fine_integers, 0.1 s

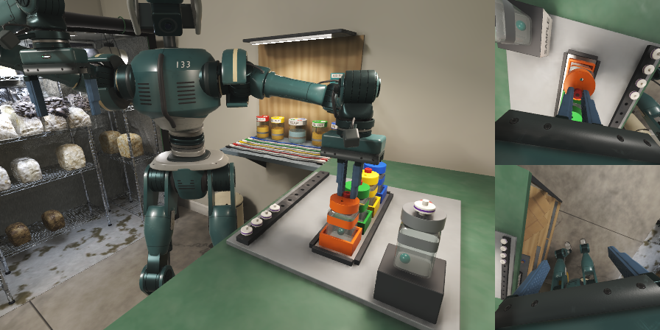R 398 -124 316, 0 0 -100, 0 -100 0, 110. L 443 469 140, 1 -1 -100, -55 -83 0, 15. Base. Camera 973 294 390, -94 -6 -34, -5 100 -3
39797,-12411,31620,-31405,33,-4,11000,44327,46939,13992,30052,-9076,208,1548,0,0,0

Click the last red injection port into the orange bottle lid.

39790,-12418,31613,-31404,33,-7,11000,44295,46846,13792,30044,-9081,202,808,-7,6,-1
